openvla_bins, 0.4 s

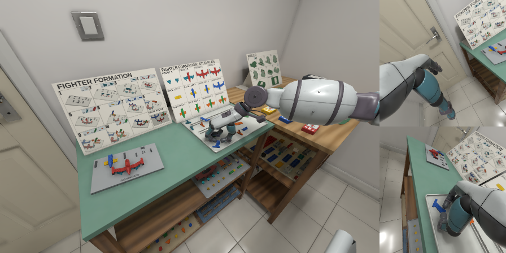R 133 71 665, -3 81 58, -100 -7 5, 4, tips 24 40 133, 26 76 135, 9 54 93. L -489 153 139, 0 81 58, 55 49 -68, 119, tips 22 14 152, 30 -130 154, 6 -130 154. Base. Head -34 36. Camera 449, 0 -81 -58

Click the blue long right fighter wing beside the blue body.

128 128 128 128 128 128 0 128 131 128 128 125 128 128 128 128 128 128 128 128 128 128 255 128 128 128 128 128 128 128 128 128 128 128 128 128 128
